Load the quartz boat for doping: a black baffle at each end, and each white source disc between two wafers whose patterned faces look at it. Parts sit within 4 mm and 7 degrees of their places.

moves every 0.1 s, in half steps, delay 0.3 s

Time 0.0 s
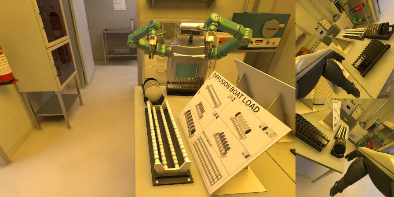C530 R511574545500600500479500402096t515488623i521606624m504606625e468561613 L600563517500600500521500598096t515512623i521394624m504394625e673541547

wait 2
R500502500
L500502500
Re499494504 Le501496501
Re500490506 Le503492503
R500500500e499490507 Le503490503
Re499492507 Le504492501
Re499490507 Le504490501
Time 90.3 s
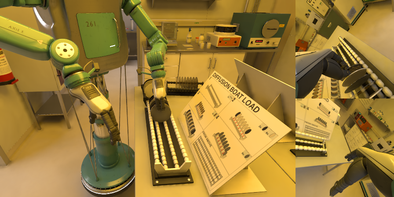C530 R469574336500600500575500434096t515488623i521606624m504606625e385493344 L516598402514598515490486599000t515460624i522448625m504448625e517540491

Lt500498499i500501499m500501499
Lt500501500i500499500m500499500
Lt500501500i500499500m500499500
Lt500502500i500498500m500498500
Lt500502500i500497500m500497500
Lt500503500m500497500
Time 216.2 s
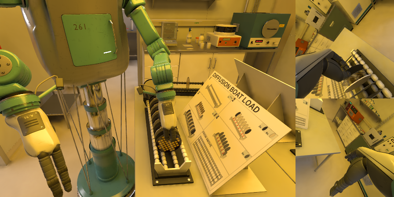C530 R451574304500600500564500423096t515488623i521606624m504606625e370493324 L520598355514598516486486598003t515463624i521445625m505444625e514543443

L493440507500500503500i500498500
L493420521500500506500t500501500m500499500
L498408540500500508500i500499500
L502408558500500514500m500499500
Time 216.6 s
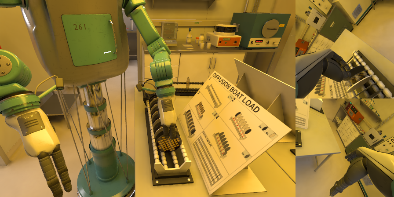C530 R451574304500600500564500423096t515488623i521606624m504606625e370493324 L519591355514598515486486598004t515463624i521444625m505443625e516542444

L505416572500500517500
L509428585499500518500m500500501
L511438592499500521500
L512448599500500523500
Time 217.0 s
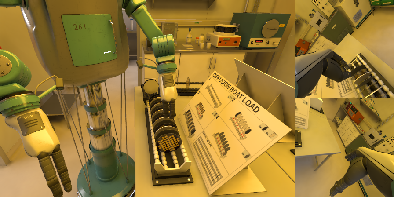C530 R451574304500600500564500423096t515488623i521606624m504606625e370493324 L518572365506599514487487598006t515464624i521443625m505442625e523540452

L514458603500500523500
L515466607499500521500
L517474609499500521500
L515484610500500523500
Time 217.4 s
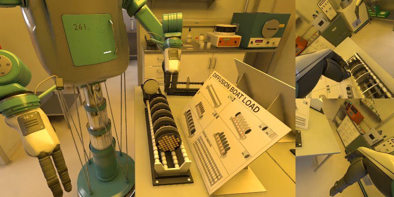C530 R451574304500600500564500423096t515488623i521606624m504606625e370493324 L520559385491599512489487599006t515464624i521442625m505442625e530539470

L514494612500502523500
L514504612500502523500
L514510612500500523500e465466622
L515520610500500523500e447478608
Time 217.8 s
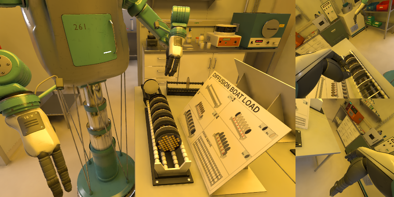C530 R451574304500600500564500423096t515488623i521606624m504606625e370493324 L522554408476596510492487599006t515464624i521442625m505443625e530534496

L514528609499500521500e433490588
L514538606499500521500e429500570
L514546603499500521500e431504553
L515552602500500523500e440504539
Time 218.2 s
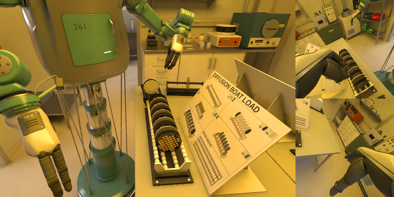C530 R451574304500600500564500423096t515488623i521606624m504606625e370493324 L524557432461592509494488599006t515464624i521442625m505443625e519529519

L514558600500500523500
L512564596499500521500
L512568593500502520500
L511574589500502520500
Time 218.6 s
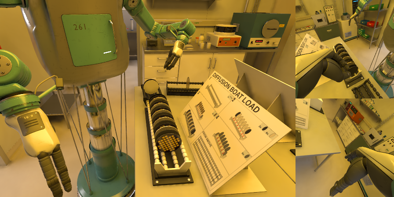C530 R451574304500600500564500423096t515488623i521606624m504606625e370493324 L526566455446584507496489599006t515464624i521442625m505443625e505530528

L509576582500500520500
L499570564500500517500
L491560544500500511500
L486542523
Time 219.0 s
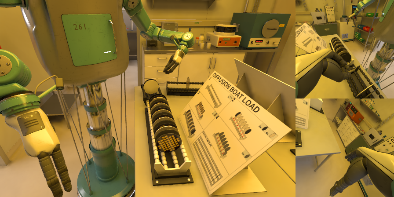C530 R451574304500600500564500423096t515488623i521606624m504606625e370493324 L528581474434575506498490599006t515464624i521442625m505443625e502531529

L486524509
L490510502
L497504500
hold
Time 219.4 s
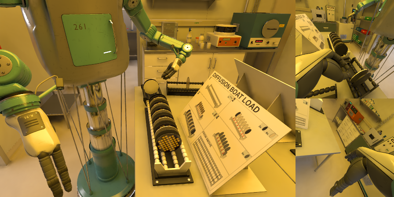C530 R451574304500600500564500423096t515488623i521606624m504606625e370493324 L526591482429570505498491600006t515464624i521442625m505443625e501533528

hold
hold
L489512497
L476524496
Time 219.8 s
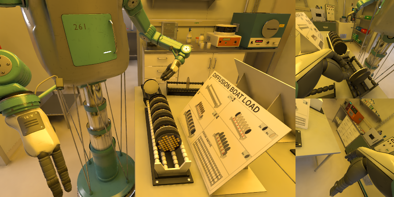C530 R451574304500600500564500423096t515488623i521606624m504606625e370493324 L525592482429570506499490600006t515464624i521442625m505443625e501533528

L467532496
L466534498
L469530498
L477522497
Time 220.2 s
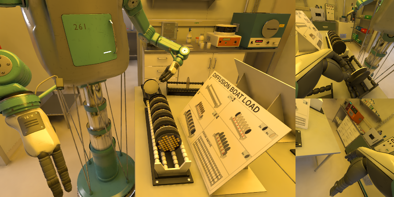C530 R451574304500600500564500423096t515488623i521606624m504606625e370493324 L521597482429570506499490600006t515464624i521442625m505443625e498535528

L484516499
L490512499
hold
hold
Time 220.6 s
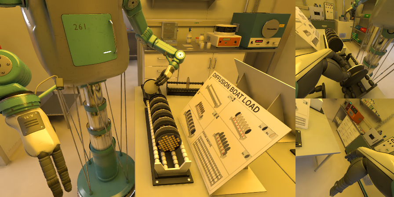C530 R451574304500600500564500423096t515488623i521606624m504606625e370493324 L516602481429570506499490600006t515464624i521442625m505443625e494537527

Lt500501501
hold
Lt500499501i500502501m500503500
Lt500495500i500504500m500505500
Lt500494500i500506500m500505500
Lt500497499i500503499m500500499
L500500500499498501500t501495498i500503499m500500499
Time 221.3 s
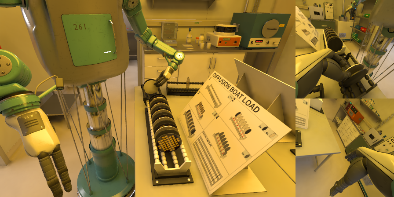C530 R451574304500600500564500423096t515488623i521606624m504606625e370493324 L515603481429570506499490600005t515463625i521443626m505444626e494537527

L500496503492492500500t501491496i499504497m500502498
L499492504483484497500t501489496i499506498
L499488507480480497500
L499484507480480497500t501491497i500506498m500503499
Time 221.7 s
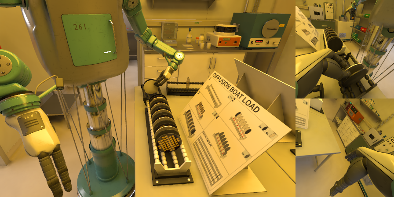C530 R451574304500600500564500423096t515488623i521606624m504606625e370493324 L515603481429570504497491600000t515461624i521447625m505446625e493537528

L499470504487488499500
L500454500
L500432497
L500414494
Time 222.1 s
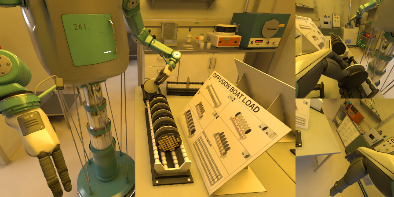C530 R451574304500600500564500423096t515488623i521606624m504606625e370493324 L515599482431571485484505598000t515459624i521447625m504446625e486537530

L500408472500500497500
L502414443500500494500
L505432418500500492500
L505452401500500489500
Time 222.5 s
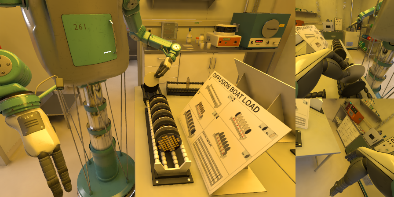C530 R451574304500600500564500423096t515488623i521606624m504606625e370493324 L515583480432571484483506598000t515459624i521447625m504446625e483531535

L504468392500500486500
L506478388501500484500
L506486388501500484500
L506490385498500484500
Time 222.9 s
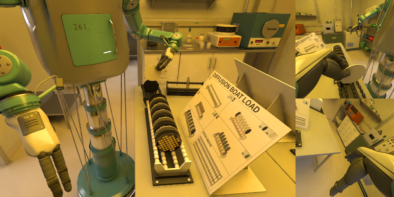C530 R451574304500600500564500423096t515488623i521606624m504606625e370493324 L516570462438577485484506599000t515459624i521447625m504446625e488533533

L506492385498500484500
L506494385500500483500
L506494385500500483500
L506494385500500483500
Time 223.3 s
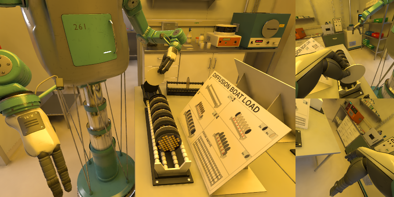C530 R451574304500600500564500423096t515488623i521606624m504606625e370493324 L518567437446583487486507599000t515459624i521447625m504446625e502538523

L506494385500500483500
L506494385500500483500
L506494385500500483500e526526388
L506496385500500483500e517520382
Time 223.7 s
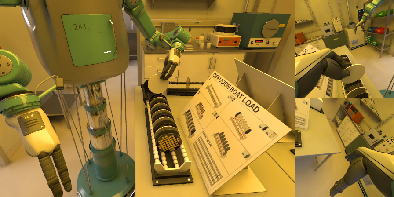C530 R451574304500600500564500423096t515488623i521606624m504606625e370493324 L519566413457589488488507599000t515459624i521447625m504446625e515543505

L504496384500500483500t501492498m500504498e513510384
L504496384501500484500e509500385
L503498385500500483500e503494385
L504502387501500482500
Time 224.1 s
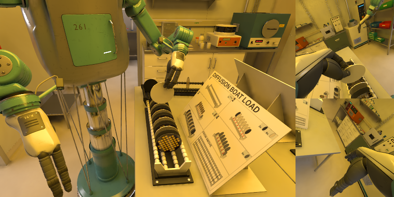C530 R451574304500600500564500423096t515488623i521606624m504606625e370493324 L521565388467594489489508599000t515459624i521447625m504446625e520547480

L504516390501500482500
L503534397501500484500
L501568431500500489500
L502594466
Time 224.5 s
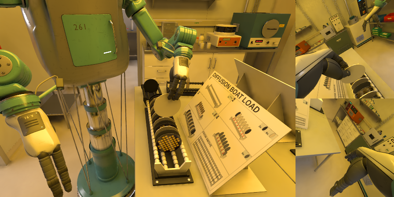C530 R451574304500600500564500423096t515488623i521606624m504606625e370493324 L522565364478597490490508599000t515460624i521447625m504447625e520544456

L501596490
L501580499
L500556500
L499534501
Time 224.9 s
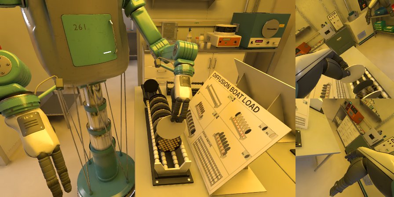C530 R451574304500600500564500423096t515488623i521606624m504606625e370493324 L523580351484598490491508599000t515460624i521447625m504447625e515545449

L499516501
hold
hold
L503510500504500499500
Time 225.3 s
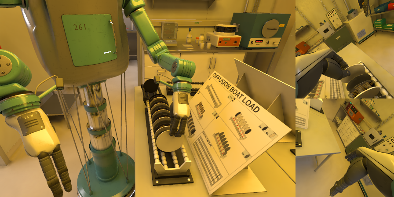C530 R451574304500600500564500423096t515488623i521606624m504606625e370493324 L523590351484598490491508599000t515460624i521447625m504447625e513546450

L503518500508500500500
L501522499
L500522500503500500500
L499518499510502501500
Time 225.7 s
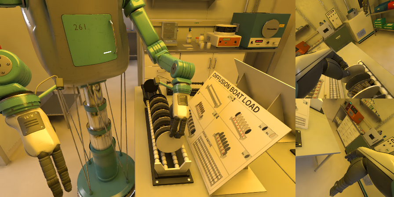C530 R451574304500600500564500423096t515488623i521606624m504606625e370493324 L523592351485599492491506599000t515460624i521447625m504447625e513546448

L500514497518504501500
L500512494524504501500
L501510496524504501500
L501504499516502501500
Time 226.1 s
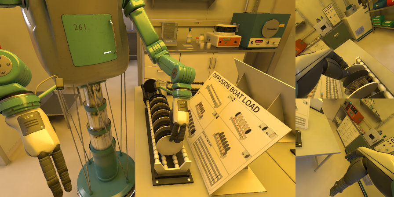C530 R451574304500600500564500423096t515488623i521606624m504606625e370493324 L523596351484599499492500600000t515460624i521447625m504447625e513544444

L500502500
hold
hold
Lt501494498i500504499
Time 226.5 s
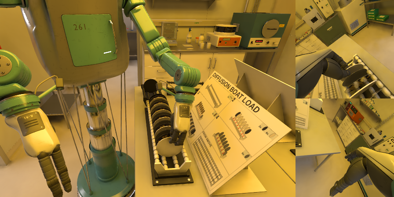C530 R451574304500600500564500423096t515488623i521606624m504606625e370493324 L523598351483598513494486599000t515460624i521447625m504447625e514540437

Lt500498499i500501499m500501499
Lt500501500i500499500m500499500
Lt500501500i500498500m500498500
Lt500502500i500498500m500498500
Lt500502500i500497500m500497500
Lt500502500
Lt500503500i500499500m500499500
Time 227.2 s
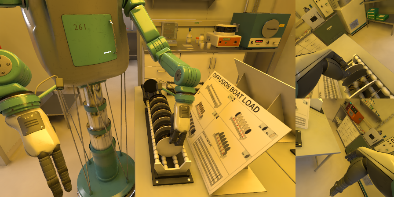C530 R451574304500600500564500423096t515488623i521606624m504606625e370493324 L523598351483598513494486599001t515462625i521446625m504445624e514540437

hold
L500500500
L500500497t500503501
Lt500504501
L501498499
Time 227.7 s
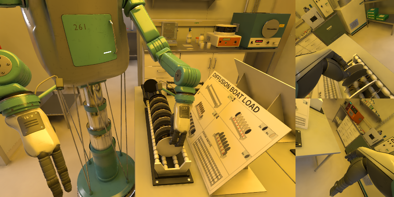C530 R451574304500600500564500423096t515488623i521606624m504606625e370493324 L523598351483598513494486599004t515462624i521443625m504443624e513540437

L501490499
L503478500
L509460506t500501500
L513446515500496500500t500499500i500499501
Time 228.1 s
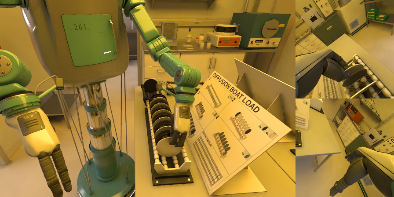C530 R451574304500600500564500423096t515488623i521606624m504606625e370493324 L523598350483598513494486599006t515465625i521444625m504443624e514539437

L522444544499488501500t500498500m500499501
L532448576496480501500i500499500
L535460596494474503500
L535472601496472504500
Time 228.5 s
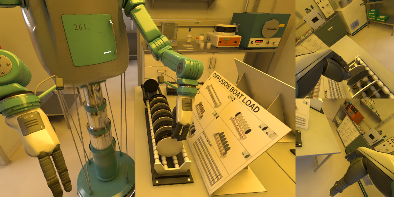C530 R451574304500600500564500423096t515488623i521606624m504606625e370493324 L526588353483598512492486599007t515466625i521443626m504443624e517540443

L535480604497472503500
L535482604497472503500
L534486606496470501500
L534488606496470501500
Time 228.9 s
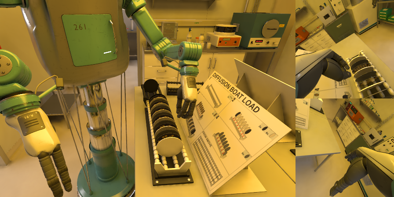C530 R451574304500600500564500423096t515488623i521606624m504606625e370493324 L533580373480598504473490596007t515464625i521442625m504442625e521546466

L534488606496472501500
L534490606496472501500
L531492606496472501500e470484602
L531494606496472501500
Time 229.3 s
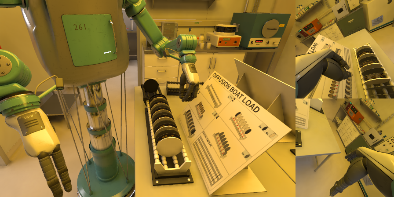C530 R451574304500600500564500423096t515488623i521606624m504606625e370493324 L540577396479598496452493588007t515464625i521442625m504442625e520546490

L532498607496470499500
L531500606496470499500
L531500606496472499500
L531502606496472499500
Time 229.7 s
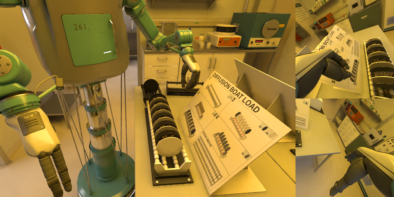C530 R451574304500600500564500423096t515488623i521606624m504606625e370493324 L547575419481597487435497576007t515464625i521442625m504442625e512541512

L531506606497470500500
L531508606497470500500
L528510606496470499500
L528512606496470496500
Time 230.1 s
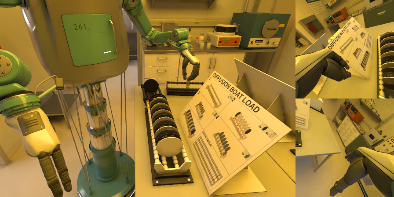C530 R451574304500600500564500423096t515488623i521606624m504606625e370493324 L554575442485597480420500559007t515464625i521442625m504442625e498536527

L528514606497470497500
L528516606497470497500
L528518603497470497500
L528520603497470497500
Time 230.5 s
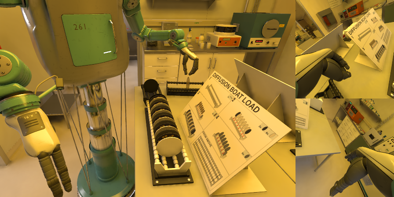C530 R451574304500600500564500423096t515488623i521606624m504606625e370493324 L560577465492596473408503540007t515464625i521442625m504442625e484533533

L528524603496470496500
L525530597497472494500
L518540571500478497500
L512548539500484497500
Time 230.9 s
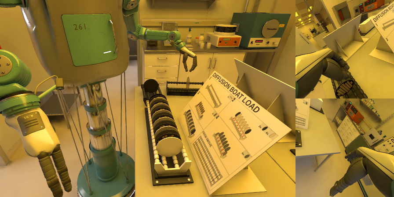C530 R451574304500600500564500423096t515488623i521606624m504606625e370493324 L566581488500595470402506518007t515464625i521442625m504442625e475532535

L507540513
L501526499
L500512497
L500504497
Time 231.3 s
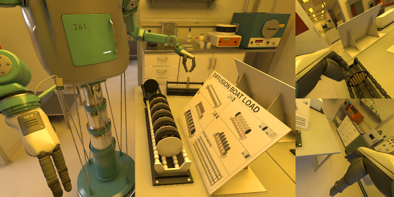C530 R451574304500600500564500423096t515488623i521606624m504606625e370493324 L570590501507595468400508503007t515464625i521442625m504442625e473534532

hold
hold
L500500500
hold
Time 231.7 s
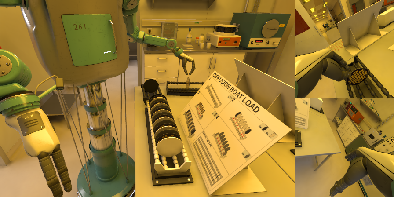C530 R451574304500600500564500423096t515488623i521606624m504606625e370493324 L570592500507595469400509503007t515464625i521442625m504442625e473535532

L500502500
L499514496
L498526490500498500500
L498530490
L500528492
L500520494
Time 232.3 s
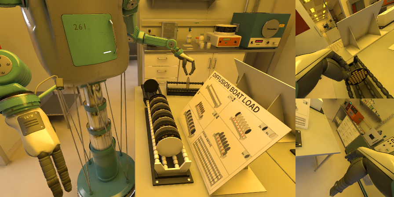C530 R451574304500600500564500423096t515488623i521606624m504606625e370493324 L570594500507595469400509503007t515464625i521442625m504442625e473537530

L499516496
hold
hold
hold
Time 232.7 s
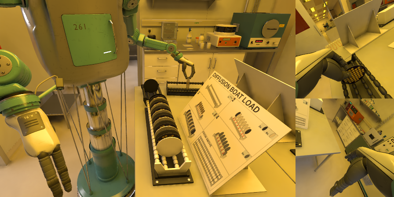C530 R451574304500600500564500423096t515488623i521606624m504606625e370493324 L570599498507595469400509502007t515464625i521442625m504442625e474539528

Lt500494500i500504500m500505500
hold
Lt500493500i500505500m500505500
Lt500497499i500504500m500502500
L501496499t501495498i499502499m500501499
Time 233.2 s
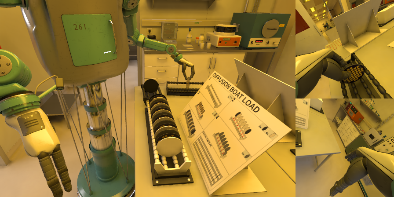C530 R451574304500600500564500423096t515488623i521606624m504606625e370493324 L570600498507595469400509502002t515462625i521444625m504445626e474539528

L501486499t501491496i499504498m500503498
L500470500t501488495i499505497
L500454500t501489496
L497436494499502501500m500504498
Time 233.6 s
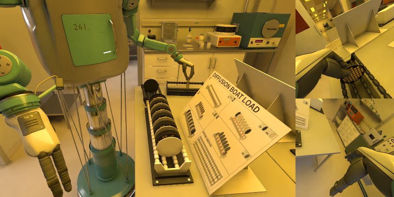C530 R451574304500600500564500423096t515488623i521606624m504606625e370493324 L570599498507595469400509502000t515459625i521447625m504447626e474539528

L494422483496506501500i500506498
L488428458490514502500
L479448427483522503500e507490510
L474470407480528503500
